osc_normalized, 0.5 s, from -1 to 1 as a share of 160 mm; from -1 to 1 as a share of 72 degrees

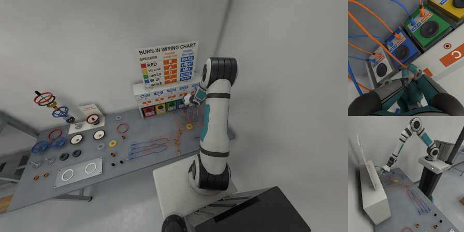R 681 -177 170, 70 7 -72, 72 -10 69, 26, tips 0 37 64, -16 13 81, 9 9 146, -9 9 146, 14 2 78. Base. Camera 13 161 919, 57 -20 -80, -33 -94 0

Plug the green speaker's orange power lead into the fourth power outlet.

[0.087, 0.000, 0.051, 0.000, 0.000, 0.000, 0.75, 0.000, 0.000, 0.000, 0.000, 0.000, 0.000, 0.001, 0.010, 0.000, -0.002, 0.009, 0.001, 0.000, 0.000, 0.000, -0.002, 0.000, 0.000]
